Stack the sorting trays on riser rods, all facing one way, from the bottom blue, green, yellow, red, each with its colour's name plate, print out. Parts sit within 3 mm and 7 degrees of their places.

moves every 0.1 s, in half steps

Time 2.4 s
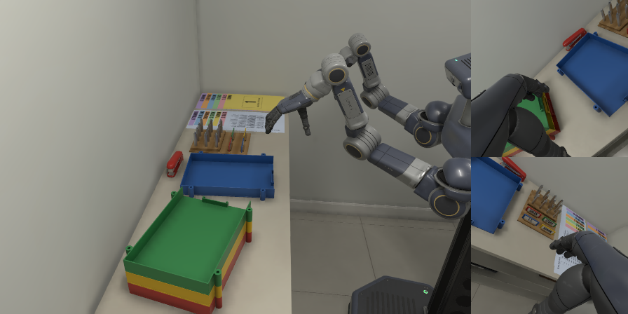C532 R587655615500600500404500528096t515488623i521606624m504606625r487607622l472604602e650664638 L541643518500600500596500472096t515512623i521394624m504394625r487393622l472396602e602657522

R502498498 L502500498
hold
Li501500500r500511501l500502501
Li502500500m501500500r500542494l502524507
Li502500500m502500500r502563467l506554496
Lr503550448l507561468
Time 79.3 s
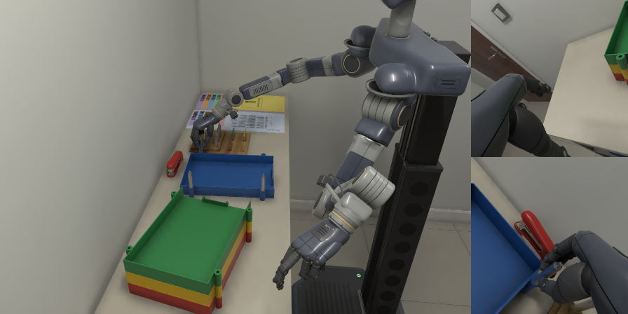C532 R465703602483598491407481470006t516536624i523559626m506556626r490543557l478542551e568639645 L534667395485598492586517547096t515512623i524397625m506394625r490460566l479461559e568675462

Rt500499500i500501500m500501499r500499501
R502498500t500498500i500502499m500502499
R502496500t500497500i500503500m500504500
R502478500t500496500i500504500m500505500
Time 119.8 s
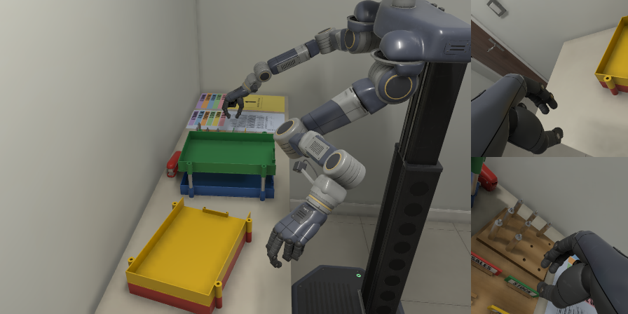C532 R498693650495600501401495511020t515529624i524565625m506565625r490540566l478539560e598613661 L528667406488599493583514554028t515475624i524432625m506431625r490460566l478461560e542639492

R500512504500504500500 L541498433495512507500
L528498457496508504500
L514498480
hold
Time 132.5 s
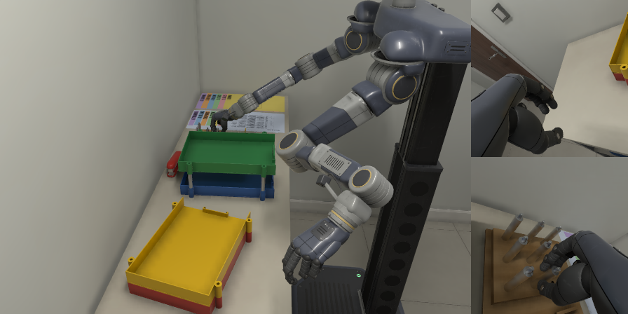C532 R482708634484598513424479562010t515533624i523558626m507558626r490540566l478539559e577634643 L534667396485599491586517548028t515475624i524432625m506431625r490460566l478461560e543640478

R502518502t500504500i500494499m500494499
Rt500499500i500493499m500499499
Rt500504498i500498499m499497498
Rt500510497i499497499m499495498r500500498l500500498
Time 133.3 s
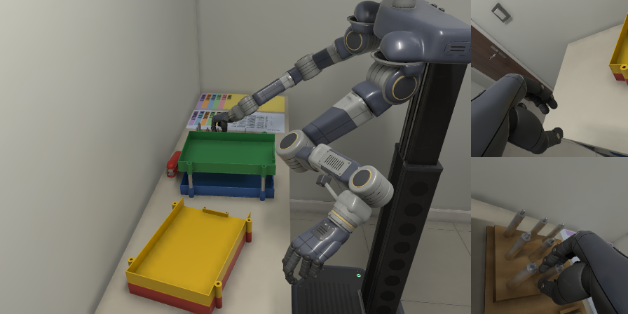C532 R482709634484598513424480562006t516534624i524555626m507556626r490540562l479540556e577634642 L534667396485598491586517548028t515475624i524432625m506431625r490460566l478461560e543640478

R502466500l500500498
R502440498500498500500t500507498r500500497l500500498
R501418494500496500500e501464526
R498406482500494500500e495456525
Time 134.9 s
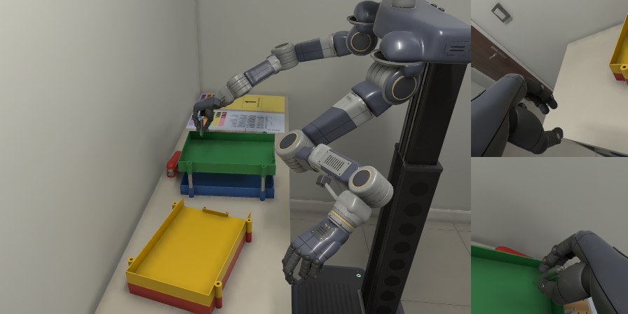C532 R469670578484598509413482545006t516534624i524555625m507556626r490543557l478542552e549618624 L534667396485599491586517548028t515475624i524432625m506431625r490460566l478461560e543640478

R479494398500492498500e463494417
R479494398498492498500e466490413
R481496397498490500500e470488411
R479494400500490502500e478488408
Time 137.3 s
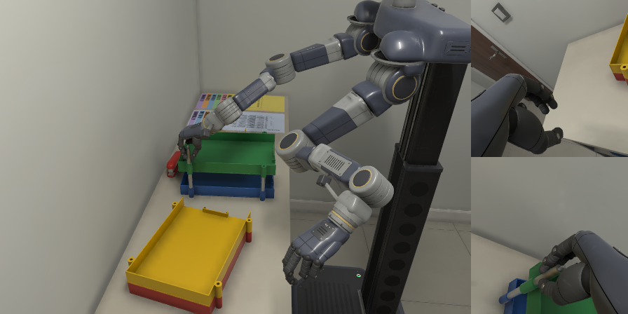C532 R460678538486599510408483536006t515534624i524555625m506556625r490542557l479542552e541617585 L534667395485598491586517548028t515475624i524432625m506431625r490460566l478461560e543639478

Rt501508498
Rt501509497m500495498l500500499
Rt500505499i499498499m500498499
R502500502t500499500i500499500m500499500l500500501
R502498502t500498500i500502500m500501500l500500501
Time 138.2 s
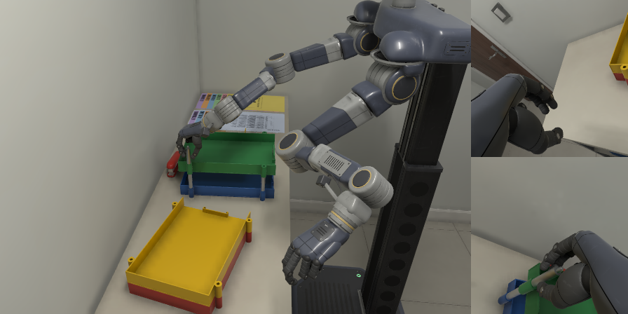C532 R460677539486599510408483536020t515528624i524562625m506564626r490542557l478542552e541617586 L534667395485599491586517548028t515475624i524432625m506431625r490460566l478461560e543639478

R504464502r500499506l501497504
R504452502r500499504l500499503
R502442502r500500503l501497504e491470509
R502444522r500500502l501499503
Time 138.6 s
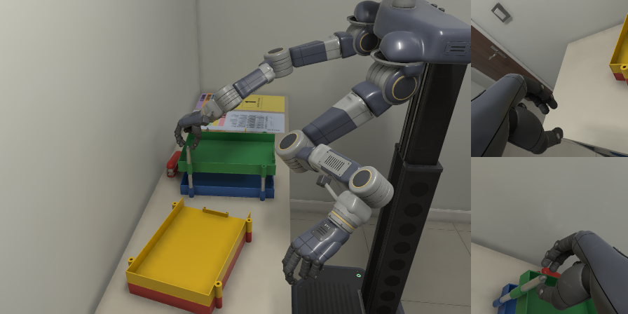C532 R460666539486599509408483536024t515527624i524566625m506567626r490540563l478539557e539613588 L534667395485599491586517548028t515475624i524432625m506431625r490460566l478461560e543640478

R504460554r500500502l501499503
R503486582r500500502
R503510598498500500500r500500502
R503524604498498502500e521516586
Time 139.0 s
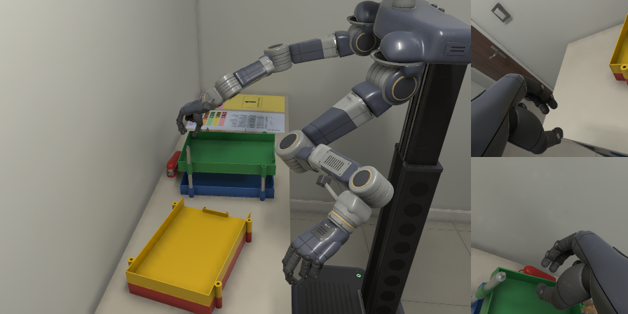C532 R460664557485599509408483536024t515527624i524566625m506567626r490540565l479539559e541613603 L534667396485599491586517548028t515475624i524432625m506431625r490460566l478461560e543640478

R503526604e525512582
R505526602e530516575
R503526602e534518569
R503526602500500502500e535516563
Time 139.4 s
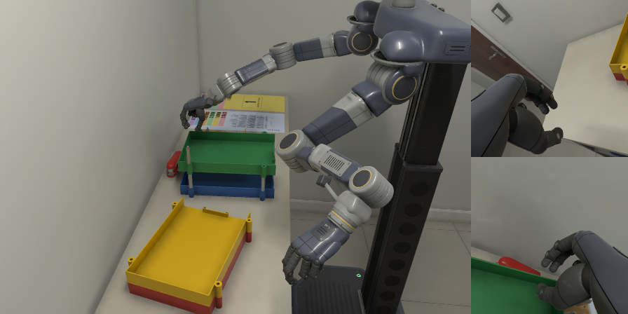C532 R460671579485598509408482535024t515527624i524566625m506567626r490540565l479539559e547616620 L534667395485599492586517548028t515475624i524432625m506431625r490460566l478461560e543640478

R503528602e538516558
R503528604498500502500e538512554
R503526602e540510550
R503526602e537510542
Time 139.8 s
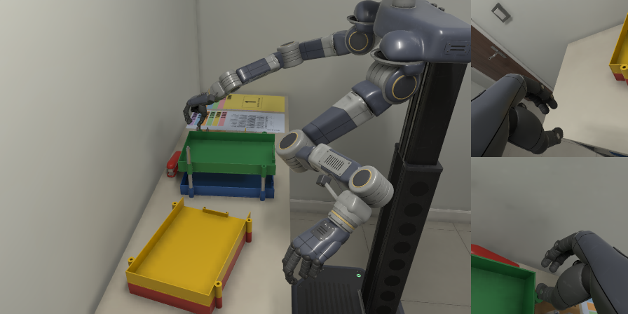C532 R460677601483598508408482535024t515527624i524566625m506567626r490540566l479539559e556619633 L534667396485598491586517548028t515475624i524432625m506431625r490460566l478461560e543639478

R503528602500500502500e534510537
R503528602e534510533
R503530602e531508527
R503530600500500502500e526506521
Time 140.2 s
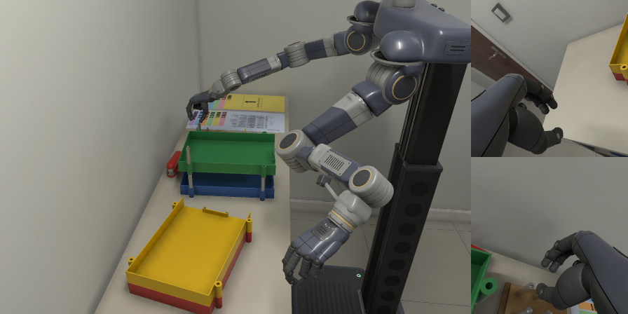C532 R460684624483598508408481535024t515527624i524566625m506567626r490540566l479539559e564621641 L534667396485599491586517548028t515475624i524432625m506431625r490460566l478461560e543640478

R503530600e522504518
R503530600498500502500e517504512
R503530598e511502507
R502530578500500502500e502504500
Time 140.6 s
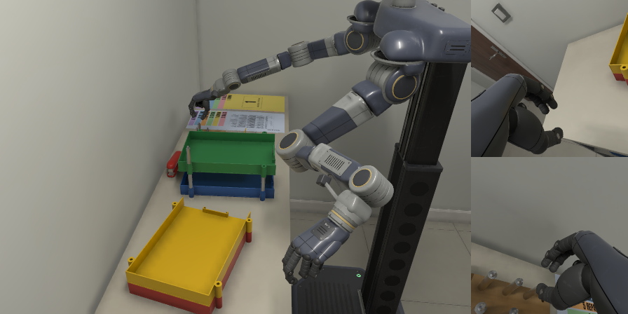C532 R460690643482598507408480535024t515527624i524566625m506567626r490540566l479539559e568622644 L534667396485598491586517548028t515475624i524432625m506431625r490460566l478461560e543639478

R503534546e497510492
R504526518e495510488
R502510504
hold
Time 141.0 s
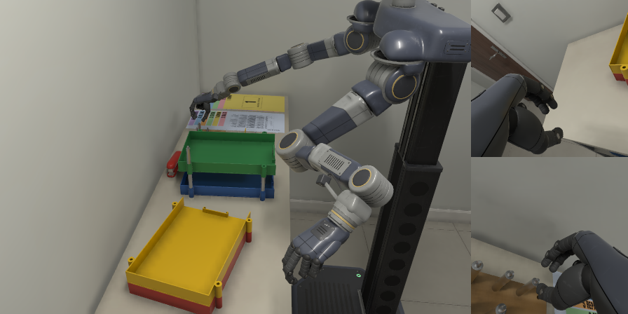C532 R460695649481598508409480535024t515527624i524566625m506567626r490540566l479539559e568623643 L534667396485598491586517548028t515475624i524432625m506431625r490460566l478461560e543639478

hold
hold
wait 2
R504500498
hold
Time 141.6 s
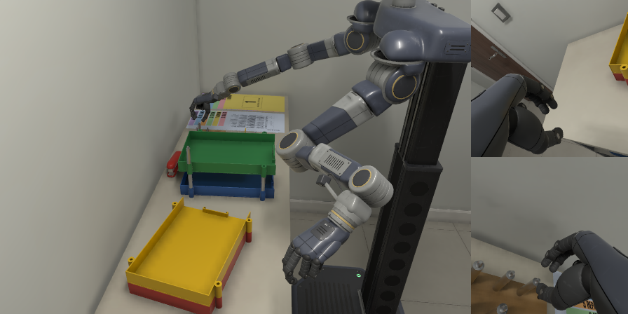C532 R460695649481598508409480535024t515527624i524566625m506567626r490540566l479539559e568623643 L534667396485598491586517548028t515475624i524432625m506431625r490460566l478461560e543639478

hold
hold
R504516498
R504534498500502502500t500504500i500496500m500495500
R502546498i500495500m500494500
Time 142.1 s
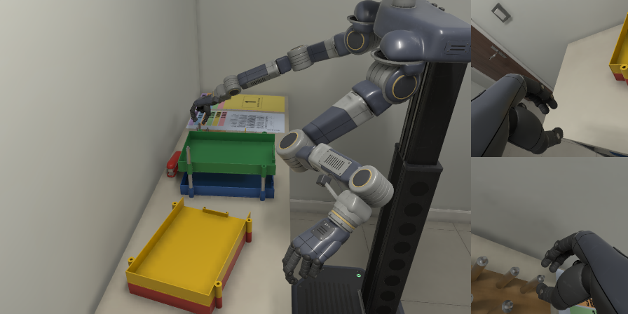C532 R461698649481598508409480535024t515527624i524566625m506567626r490540566l479539559e568626641 L534667396485598491586517548028t515475624i524432625m506431625r490460566l478461560e543639478

R502548500t500504500i500495500m500494500
R502544500t500504500i500495500m500494500
R504534500i500495500m500494500
R504516500t500504500i500495500m500494500
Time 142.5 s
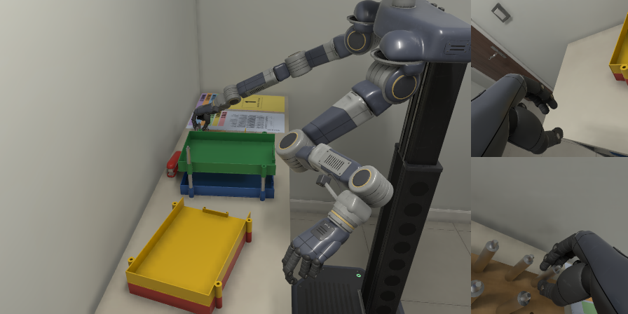C532 R460708649481598508409479536011t515532624i524560626m506558626r490540566l479539559e565630636 L534667396485599491586517548028t515475624i524432625m506431625r490460566l478461560e543639478

Rt500504500i500494500m500494499
Rt500501500i500499500m500499499
Rt500505498i499498499m500498498
R502500500t501510497i499497498m500496498r500500497l500501498
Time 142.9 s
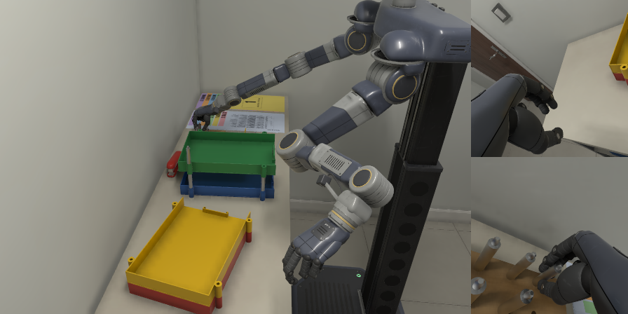C532 R461709649480598508409479536008t515533625i524557626m506555626r490540566l479539559e565630636 L534667396485598491586517548028t515475624i524432625m506431625r490460566l478461560e543639478

Rt501510497i499496498m500495498l501500497
Rt501510497i499495498m500494498r500500497l501500497
R504496500r500500497l501500498
R504482500r500500497l500500498
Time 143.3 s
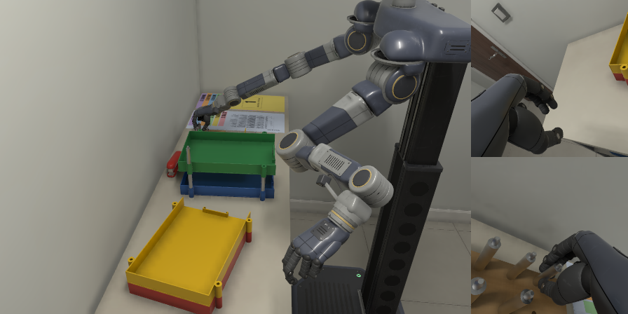C532 R460709649481598508409479536006t515535624i524556625m506555626r491540562l479539556e565630635 L534667396485598491586517548028t515475624i524432625m506431625r490460566l478461560e543639478

R502464498r500500497l500500498e504482522
R504442496498496500500
R509422491498490500500r500501497l500501498
R516410480500484500500
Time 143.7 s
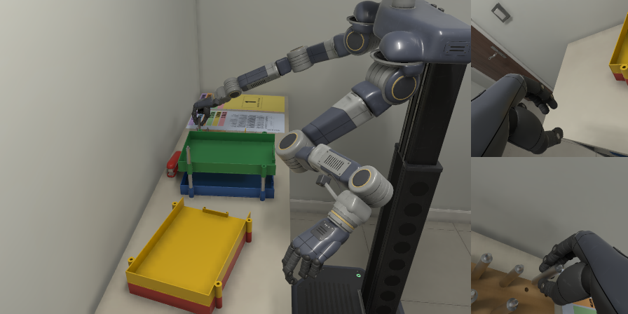C532 R461698648480598507408479533006t516535624i524556625m506555626r491540559l479539553e569625643 L534667396485599491586517548028t515475624i524432625m506431625r490460566l478461560e543640478

R524410465500480498500e529454545
R536428444500478498500r499501499l500501499e530462539
R544448425500480498500e531476529
R549460414500480498500e528488521
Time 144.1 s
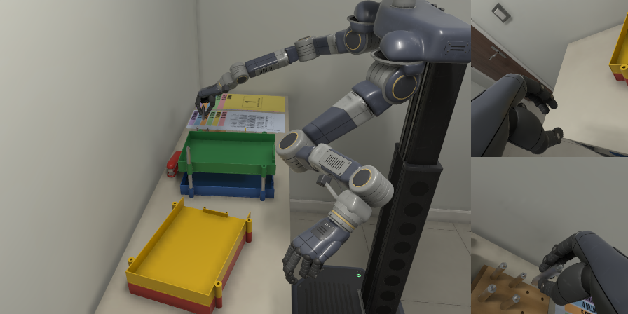C532 R468682636480598504404480519006t516535624i524556625m506555626r490541557l478541552e577618652 L534667396485598491586517548028t515475624i524432625m506431625r490460566l478461560e543639478

R549464414500480498500r500501499l500501499e524492516
R551468414498480498500e519494512
R551468412498480500500e513490511
R551472412500480500500
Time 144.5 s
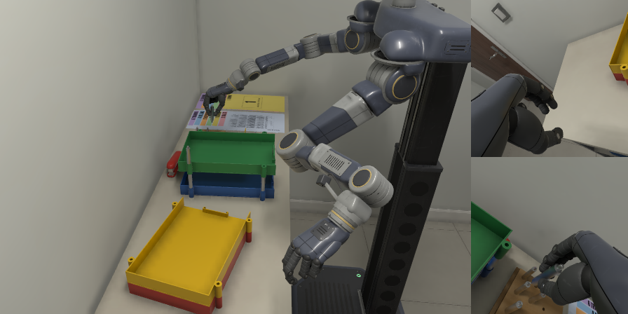C532 R478675617480598501402480504006t516535624i524556625m506555626r490542556l478542551e582616655 L534667396485599491586517548028t515475624i524432625m506431625r490460566l478461560e543639478

R551476412500480498500
R553484410500480498500
R552492408500480498500e493508495
R553494410500480498500e489508491
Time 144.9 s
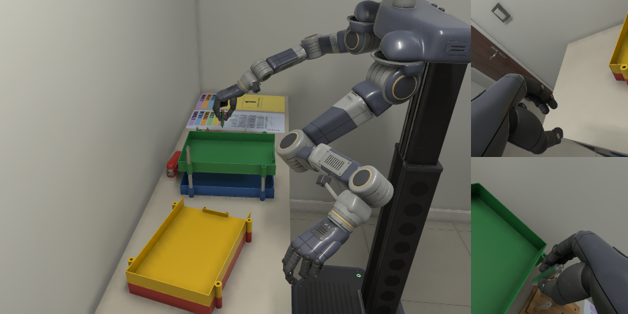C532 R489671598481598498402481489006t516535624i524556625m506555626r490542556l478542551e583617655 L534667396485598491586517548028t515475624i524432625m506431625r490460566l478461560e543640478

R553494410500480498500e485510488
R553496410500482500500e482512486
R553498410500482500500e478514484
R553496410500480498500e472514479
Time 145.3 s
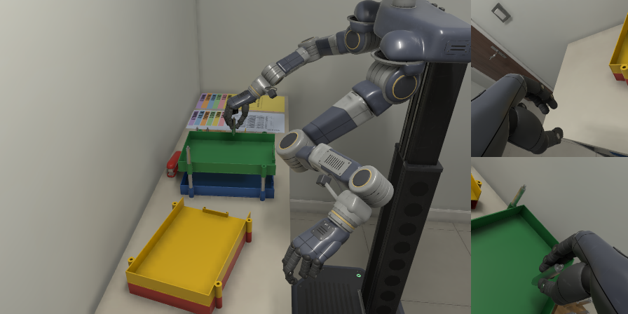C532 R501670578482598496405481475006t516535624i524556625m506555626r490542556l478542551e579620652 L534667396485598491586517548028t515475624i524432625m506431625r490460566l478461560e543639478

R553496410500480498500e469516475
R553496410500480498500e465516470
R553496410500480498500e462516466
R553496410500480500500e459516460
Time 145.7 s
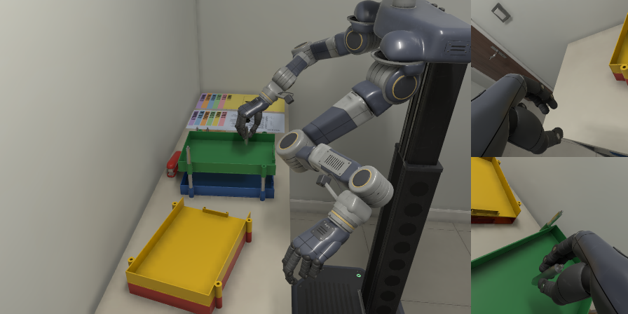C532 R512670558484599493409483461006t516535624i524556625m506555626r490542556l478542551e572624646 L534667396485598491586517548028t515475624i524432625m506431625r490460566l478461560e543639478

R553496412500480500500e457516456
R553496412500482500500e454516451
R550498418500484500500e458514448
R536508442500488500500
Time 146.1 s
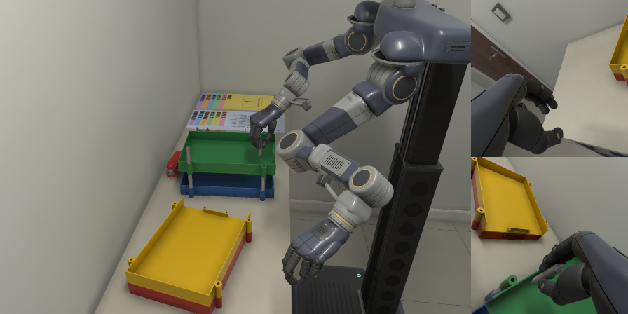C532 R523669538485599492416483449006t516535624i524556625m506555626r490542556l478542551e562627635 L534667395485599491586517548028t515475624i524432625m506431625r490460566l478461560e543639478

R521518468498492498500
R511514489
hold
hold
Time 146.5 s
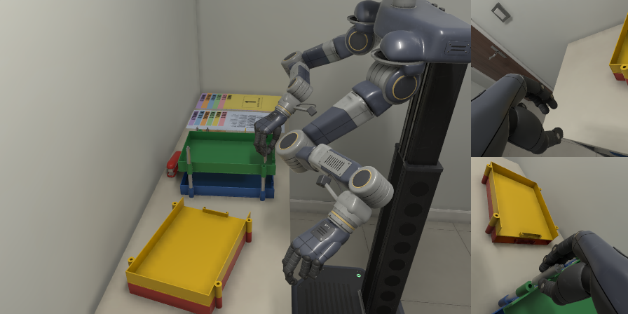C532 R525672534486599490417483446006t516535624i524556625m506555626r490542556l478542551e562630632 L534667395485599491586517548028t515475624i524432625m506431625r490460566l478461560e543639478

hold
hold
hold
R500500502
R500500504
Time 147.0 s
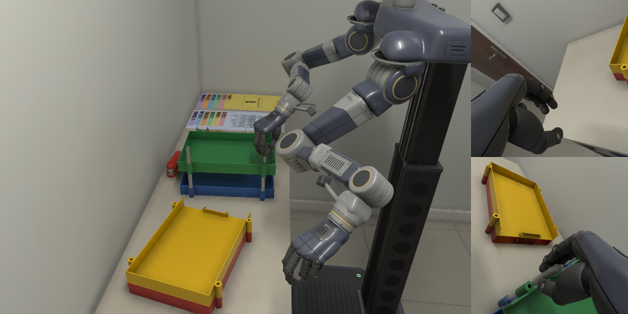C532 R525672534486599490417483446006t516535624i524556625m506555626r490542556l478542551e562630632 L534667395485599491586517548028t515475624i524432625m506431625r490460566l478461560e543639478

hold
hold
hold
R502508502502500502500
R502516502504500502500t499509497r500501500
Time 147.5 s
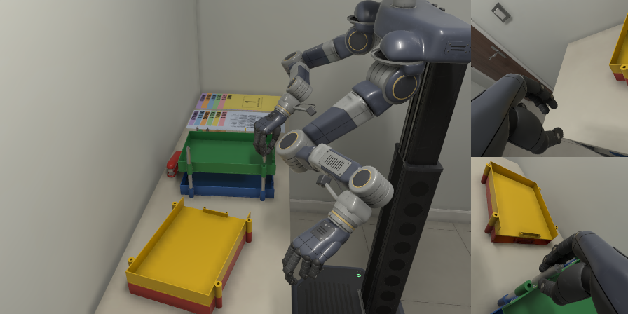C532 R525673534486599491418483446006t516535624i524556625m506555626r490542556l478542551e562630632 L534667395485599491586517548028t515475624i524432625m506431625r490460566l478461560e543639478

R502518500
R502516500
R502518502
R502518502
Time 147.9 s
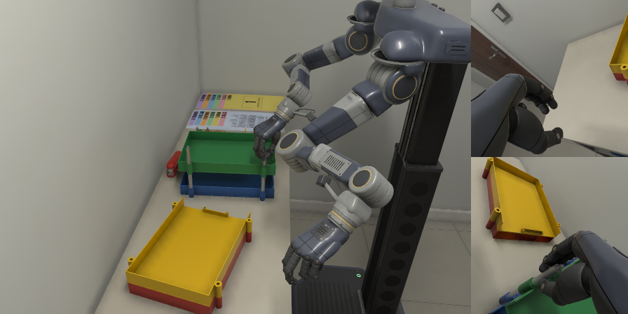C532 R525676534486599492418484446006t515534624i524556625m506555626r490543556l478542551e563632631 L534667395485599491586517548028t515475624i524432625m506431625r490460566l478461560e543639478

R502512502
hold
hold
R502500502t500507498i500497499m500496498
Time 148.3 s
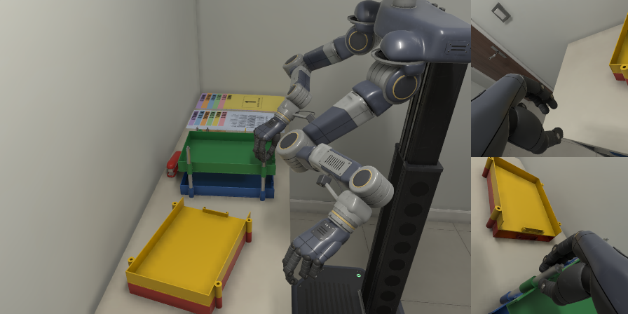C532 R525678534485599492418483446006t515535624i524556625m506554626r490543556l478542551e563632631 L534667395485598491586517548028t515475624i524432625m506431625r490460566l478461560e543639478

Rt500502500i500499500m500499500
Rt500499500i500501500m500501500
R502498502t500498500i499502500m500502500
R502492502t500497500i500503500m500503500
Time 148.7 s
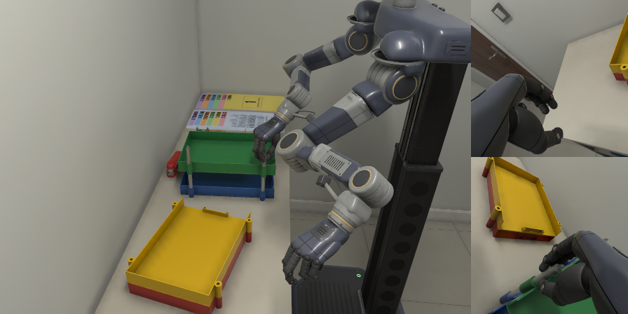C532 R525678534486599492418484446008t515533624i524557625m507556626r490543556l478542551e563632631 L534667395485599491586517548028t515475624i524432625m506431625r490460566l478461560e543639478

R502482502t500496500i500504500m500504500e490486501
R504470502t500494500i500508500m500510500r500499502l501498502
R502458502t500497500r500498506l501497503
R502446502r500499504l500499504
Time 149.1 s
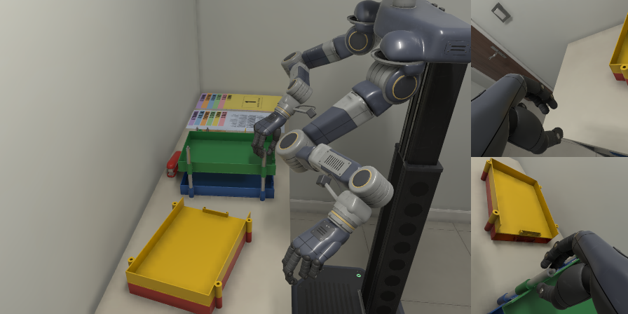C532 R525672534486599492418484446022t515527624i524565625m507565626r490542559l479540553e561629632 L534667395485599491586517548028t515475624i524432625m506431625r490460566l478461560e543639478

R499442506r500499503l500499503
R486454534500508502500r500500502e498472520
R469472564500516502500l500500502e519476542
R459496585500520500500r500500502l500500502e540488552
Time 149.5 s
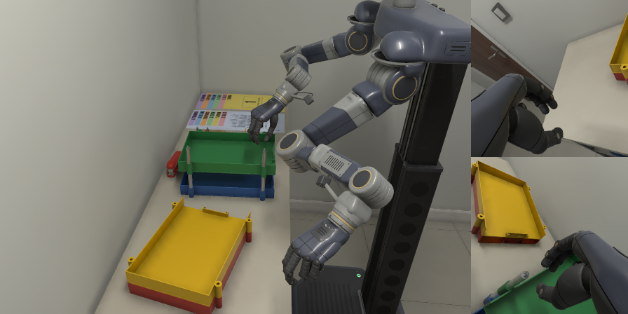C532 R522663539484599493416483449024t515528624i524566625m507567626r490541562l478539556e561624636 L534667395485599492586517548028t515475624i524432625m506431625r490460566l478461560e543640478

R454514593498522500500r500500502e554498553
R452524596498524500500r500500502l501500502e555502546
R452526596500524502500r500500502e550500539
R452524596500524502500l501500502e548500533
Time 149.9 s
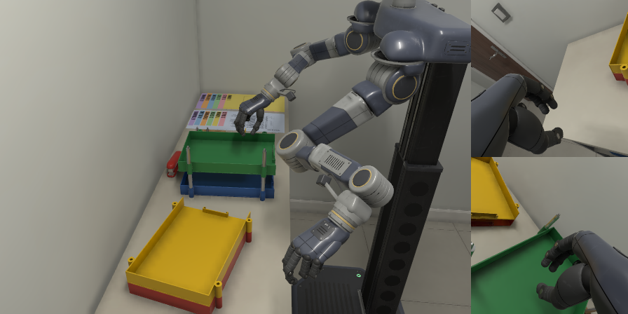C532 R510667562483598495407482467024t515528624i524566625m507567626r490541565l479539558e573624647 L534667396485598491586517548028t515475624i524432625m506431625r490460566l478461560e543640478

R452524594500524502500r500499501l500500501e541500526
R454524593500524502500
R452522594500524502500
R452522594498522500500
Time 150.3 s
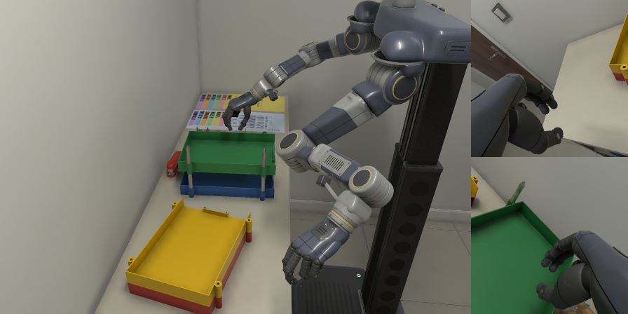C532 R499672582481598498403481484024t515528624i524566625m507567626r490540566l479539559e582624651 L534667396485599491586517548028t515475624i524432625m506431625r490460566l478461560e543640478

R452524594498522500500e517498508
R452524594500524502500e511498505
R454524593500524502500e504502502
R454528592500524502500e500508496
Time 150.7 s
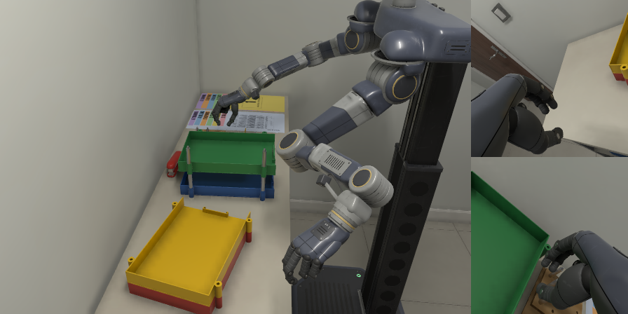C532 R488678603481598501402481501024t515528624i524566625m507567626r490540566l479539559e585624653 L534667396485598491586517548028t515475624i524432625m506431625r490460566l478461560e543639478

R454530592500524502500e495510492
R453534590500524502500e489510489
R455538587500524502500e482510486
R455538587500524502500e478510482
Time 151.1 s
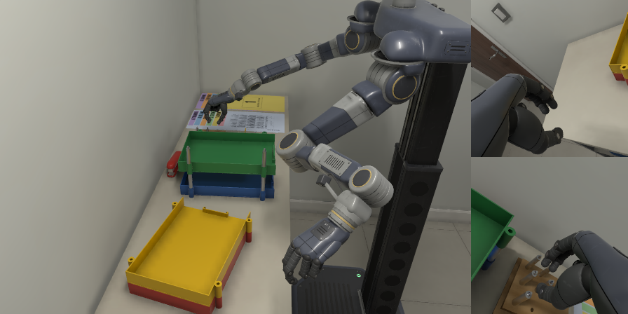C532 R477686623481598504404481519024t515528624i524566625m507567626r490540566l479539559e583626651 L534667396485598491586517548028t515475624i524432625m506431625r490460566l478461560e543639478

R458536581500522502500e474510481
R472538557500514502500e478514480
R487536530502508502500e486516481
R497522508e493510489
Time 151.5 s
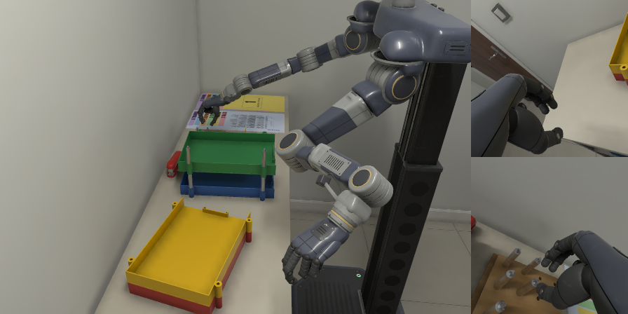C532 R470694636481598506407480530024t515528624i524566625m507567626r490540566l479539559e578629647 L534667396485599491586517548028t515475624i524432625m506431625r490460566l478461560e543639478

hold
hold
hold
hold
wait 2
